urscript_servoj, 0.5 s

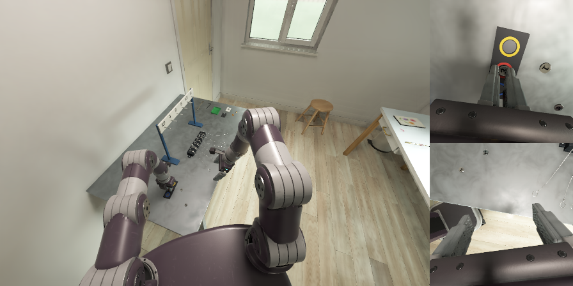R joints 7 29 40 92 66 27 37, 459 -142 1027, 17 40 -90, 96 -27 6, 94. L joints -6 88 -8 79 -1 21 158, 513 143 844, 0 1 -100, -48 -87 -1, 12. Torso joints 886. Camera 20 -20 1759, 64 -16 -75, -25 -97 0
servoj([0.1164, 0.5112, 0.6895, 1.6000, 1.1490, 0.4753, 0.6407]) # right
rq_move(0) # right
servoj([-0.1029, 1.5381, -0.1435, 1.3717, -0.0178, 0.3705, 2.7548]) # left
rq_move(223) # left
set_torso([0.886])

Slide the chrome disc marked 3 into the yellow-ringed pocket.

servoj([0.1166, 0.5122, 0.6896, 1.5991, 1.1490, 0.4754, 0.6404]) # right
servoj([-0.1047, 1.5399, -0.1436, 1.3665, 0.0289, 0.3785, 2.7134]) # left
rq_move(196) # left
